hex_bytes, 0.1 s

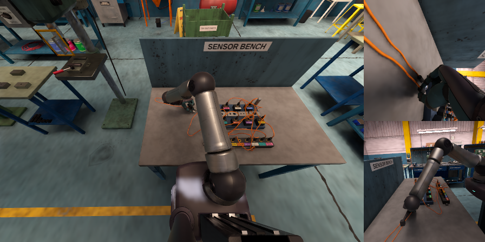R 74 737 573, 54 78 -33, 53 -1 85, 4, tips 15 33 124, 16 59 125, 7 45 64, -10 41 58, -22 42 52. Base. Head 0 57. Camera 763, 0 84 54, 100 0 0

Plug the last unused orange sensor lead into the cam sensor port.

7EB7FF7DD800800800FEA800800800800800800800800800800800800800800800800800800800800
